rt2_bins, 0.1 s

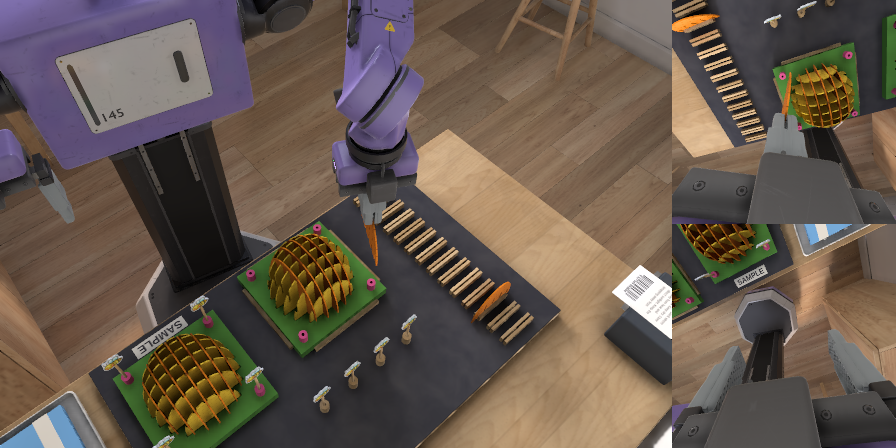R 340 -199 302, 0 0 -100, 0 -100 0, 94. L 472 208 238, 0 0 -100, -26 -97 0, 1. Base. Camera 847 -24 847, -51 24 -82, 44 90 -1

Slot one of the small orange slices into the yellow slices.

0 128 128 128 128 128 128 0 122 124 126 128 128 142 255 128 128 128
